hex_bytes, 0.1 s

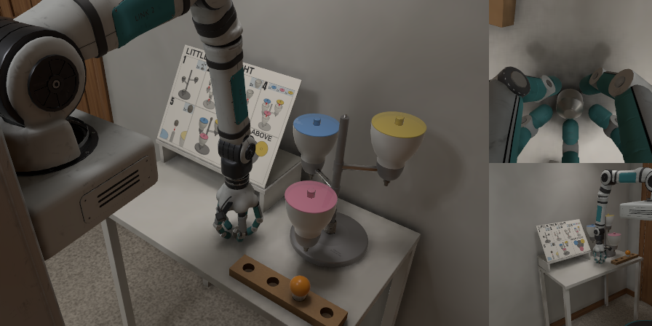R -17 821 919, 0 100 -1, -25 1 97, 40, tips 0 -28 147, 27 -9 147, 17 22 146, -16 23 146, -27 -8 147. Base. Camera 845, 0 55 83, 100 0 0

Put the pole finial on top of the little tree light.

7FF7F980E800800800C9A8008268007DA80D8007E67E68008217D37FB82680D800800800800
